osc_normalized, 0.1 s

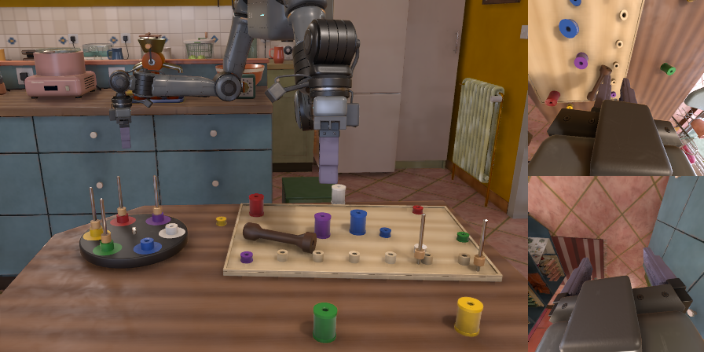R 497 -261 838, 0 0 -100, 0 -100 0, 94. L 182 762 1005, 7 21 -98, 36 91 22, 20. Base. Camera 484 1438 1247, -26 -91 -31, -96 28 -1

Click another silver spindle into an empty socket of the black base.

[0.000, 0.000, 0.000, 0.000, 0.000, 0.000, -1.00, -0.126, 0.084, -0.015, -0.047, 0.022, 0.000, 0.57, 0.000, 0.000, 0.000]
